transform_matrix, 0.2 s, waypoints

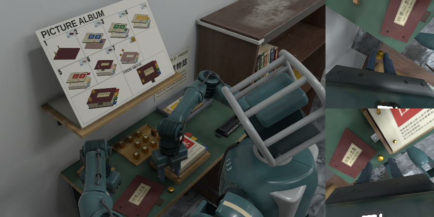R 333 29 78, 1 -2 -100, -53 -85 2, 46. L 437 245 105, -1 1 -100, -98 -17 1, 21. Base. Camera -76 708 970, 43 -67 -61, -84 -54 0
right matrix: 0.850 -0.527 0.005 0.333 -0.526 -0.850 -0.022 0.029 0.016 0.016 -1.000 0.078; gripper: 0.046
left matrix: 0.173 -0.985 -0.012 0.437 -0.985 -0.173 0.005 0.245 -0.007 0.011 -1.000 0.105; gripper: 0.021
base: 0.000 0.000 0.000

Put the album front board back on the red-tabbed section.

right matrix: 0.988 -0.155 0.007 0.330 -0.154 -0.988 -0.013 0.073 0.009 0.012 -1.000 0.053
left matrix: 0.172 -0.985 -0.011 0.437 -0.985 -0.172 0.004 0.245 -0.006 0.011 -1.000 0.105; gripper: 0.000
